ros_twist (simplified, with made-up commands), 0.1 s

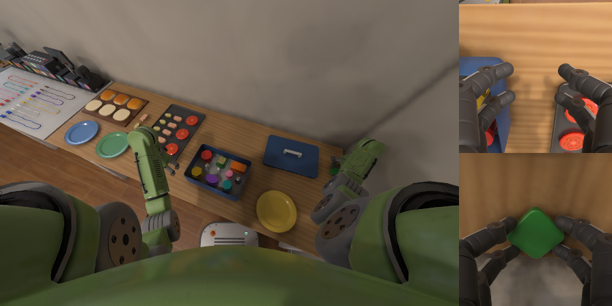R 433 -604 16, -1 -5 -100, 97 -25 1, 40, tips 19 -27 147, 18 29 147, -18 28 147, -18 -27 147. L 407 302 125, 0 0 -100, 40 92 0, 48, tips 19 32 147, 18 -32 147, -18 -32 147, -18 32 146. Base. Head 0 60. Camera 99 -1 818, 49 0 -87, 0 -100 0

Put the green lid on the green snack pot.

right_twist: {linear: {x: 0.000, y: 0.000, z: 0.000}, angular: {x: 0.00, y: 0.00, z: 0.00}}
right_gripper: {position: 0.023}
right_thumb: {thumb_x: 0.000, thumb_y: 0.000, thumb_z: 0.000}
right_index: {index_x: 0.000, index_y: 0.000, index_z: 0.000}
right_middle: {middle_x: 0.000, middle_y: 0.000, middle_z: 0.000}
right_ring: {ring_x: 0.000, ring_y: -0.010, ring_z: -0.004}
left_twist: {linear: {x: 0.000, y: 0.000, z: 0.000}, angular: {x: 0.00, y: 0.00, z: 0.00}}
left_gripper: {position: 0.048}
left_thumb: {thumb_x: 0.000, thumb_y: 0.000, thumb_z: 0.000}
left_index: {index_x: 0.000, index_y: 0.000, index_z: 0.000}
left_middle: {middle_x: 0.000, middle_y: 0.000, middle_z: 0.000}
left_ring: {ring_x: 0.000, ring_y: 0.000, ring_z: 0.000}
cmd_vel: {linear: {x: 0.000, y: 0.000}, angular: {z: 0.00}}
head: {pan: 0.00, tilt: 0.00}
